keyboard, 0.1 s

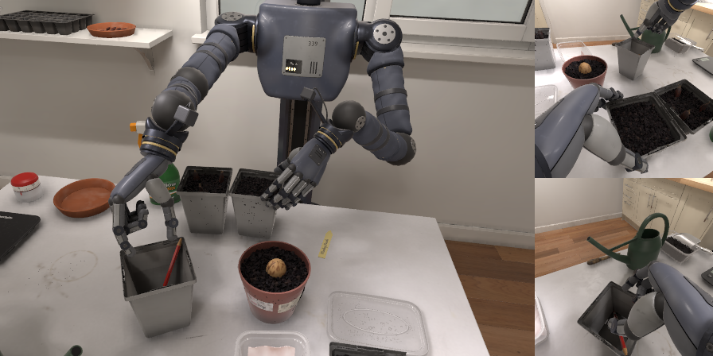R -172 406 449, 31 84 -44, -82 0 -58, 33, tips 15 14 124, 15 81 126, 6 44 74, -10 40 66, -22 39 60. L 29 451 695, -65 74 15, 23 0 97, 96, tips 17 12 123, 22 -108 123, 4 -108 124, -13 -102 121, -28 -101 103. Camera 584, 2 53 85, 100 -3 0

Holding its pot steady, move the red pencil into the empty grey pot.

R> r17 w3 z9 L> d6 r7 s2 thumb 0 1 -1 index 0 -2 -2 middle 0 -1 -1 ring 0 -2 0 little 0 -2 -1
